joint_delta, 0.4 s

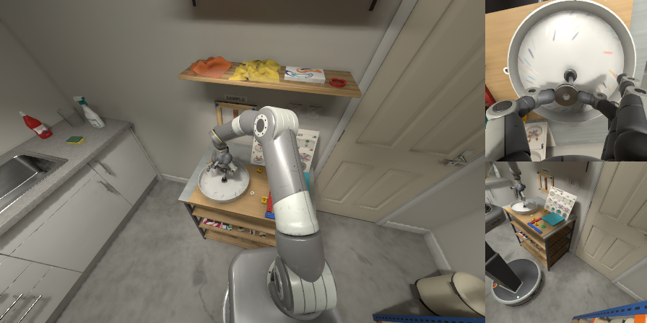R joints -1 52 27 85 -44 59 -37, 652 205 980, -1 -1 -100, 51 86 -1, 36, tips 0 -30 158, 30 100 174, 0 29 160, -30 99 175. Torso joints 891. Base. Camera 19 150 1759, 67 -6 -74, -9 -100 0

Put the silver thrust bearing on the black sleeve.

R483521488471506502539485t500506498i500500500m500492496r500500500 B500500500
